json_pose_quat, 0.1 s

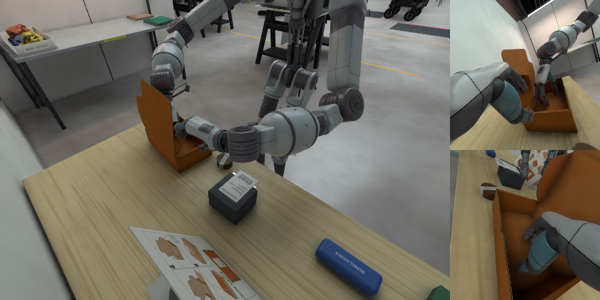R 699 -36 23, -2 3 -100, 58 81 1, 62, tips 21 16 153, 30 99 155, 5 99 155. L 726 150 150, 2 -59 -81, -33 76 -56, 53, tips 22 -20 153, 31 -95 154, 5 -91 153. Base. Camera 1031 681 643, -48 -56 -67, -75 66 -2
{"right": {"position": [0.699, -0.036, 0.023], "rotation": [0.016, -0.306, -0.952, -0.011], "gripper": 0.062, "thumb": [0.021, 0.016, 0.153], "index": [0.030, 0.099, 0.155], "middle": [0.005, 0.099, 0.155]}, "left": {"position": [0.726, 0.150, 0.150], "rotation": [0.042, 0.161, -0.937, 0.307], "gripper": 0.053, "thumb": [0.022, -0.020, 0.153], "index": [0.031, -0.095, 0.154], "middle": [0.005, -0.091, 0.153]}, "base": [0.000, 0.000, 0.000]}

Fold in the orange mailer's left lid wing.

{"right": {"position": [0.697, -0.037, 0.012], "rotation": [0.024, -0.305, -0.952, -0.006], "gripper": 0.066, "thumb": [0.020, 0.017, 0.153], "middle": [0.005, 0.109, 0.157]}, "left": {"position": [0.739, 0.121, 0.150], "rotation": [0.045, 0.157, -0.938, 0.306], "gripper": 0.056, "index": [0.030, -0.096, 0.154], "middle": [0.006, -0.097, 0.154]}}
